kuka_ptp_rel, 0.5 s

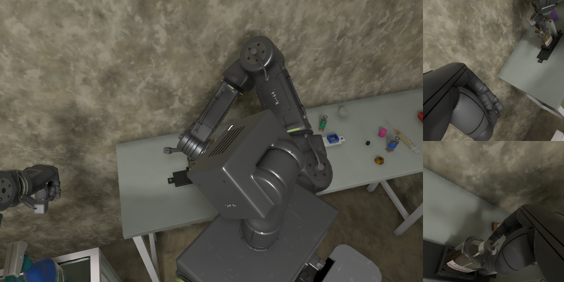R joints 117 35 -142 128 63 -80 150, 436 -229 1006, 1 0 -100, 57 -82 0, 11, tips 13 23 104, 13 55 105, 6 38 53, -9 36 47, -18 35 42. L joints 131 62 -110 112 119 -62 -10, 458 186 1255, 0 0 -100, -54 84 0, 0, tips 17 -37 67, 14 -40 105, 5 -37 63, -8 -34 56, -18 -33 50. Torso joints 815. Base. Camera -45 239 1902, 42 -47 -78, -75 -66 0

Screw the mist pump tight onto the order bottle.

R: PTP_REL {A1 2.73, A2 10.79, A3 -4.43, A4 6.28, A5 -19.31, A6 10.83, A7 -22.85}
R: GRIP(19.6)
R: SET_thumb({thumb_x -0.7, thumb_y -7.5, thumb_z 0.2})
R: SET_index({index_x 0.0, index_y 6.1, index_z 0.1})
R: SET_middle({middle_x 0.0, middle_y -0.1, middle_z 5.0})
R: SET_ring({ring_x 0.3, ring_y -0.4, ring_z 2.4})
R: SET_little({little_x -0.5, little_y -0.2, little_z 2.4})
L: PTP_REL {A1 0.13, A2 0.01, A3 0.03, A4 0.17, A5 -0.04, A6 -0.02, A7 0.20}
